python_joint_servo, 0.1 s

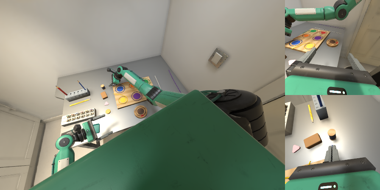R joints 41 5 -19 49 57 -66 110, 761 -72 848, 24 66 -71, 94 -34 0, 2. L joints -11 18 -11 118 82 -75 102, 380 63 943, 5 -95 -32, -99 -1 -12, 110. Torso joints 767. Base. Camera 115 -36 1545, 47 -29 -84, -52 -85 0
right.servo_j([0.709, 0.079, -0.330, 0.847, 0.997, -1.153, 1.925])
right.gripper.move(0.002)
left.servo_j([-0.184, 0.316, -0.198, 2.052, 1.430, -1.302, 1.779])
left.gripper.move(0.110)
torso.move(0.767)
base.move(0.000, 0.000, 0.000)

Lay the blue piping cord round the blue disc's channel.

right.servo_j([0.722, 0.069, -0.326, 0.796, 1.001, -1.132, 1.893])
right.gripper.move(0.003)
